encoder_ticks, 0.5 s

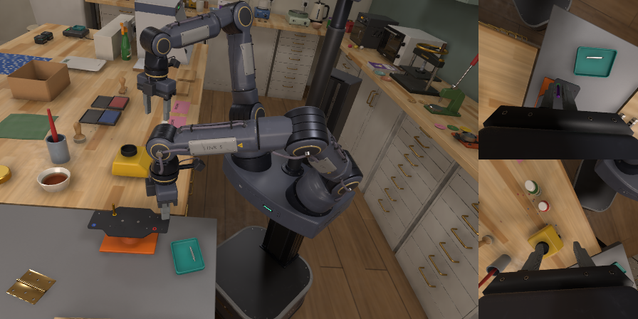R joints -10 2 -12 97 -20 81 159, 380 -310 214, 1 0 -100, -37 93 0, 60. L joints -20 54 19 66 -33 76 20, 532 -35 88, 0 0 -100, 43 90 0, 15. Torso joints 497. Camera 848 453 702, -62 -52 -59, -71 69 14
1936,2068,1912,3153,1823,2965,3857,60,1821,2667,2268,2796,1667,2917,2278,15,497

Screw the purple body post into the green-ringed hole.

1936,2068,1912,3153,1823,2965,3857,60,1743,2651,2115,2798,1788,2881,2987,15,497
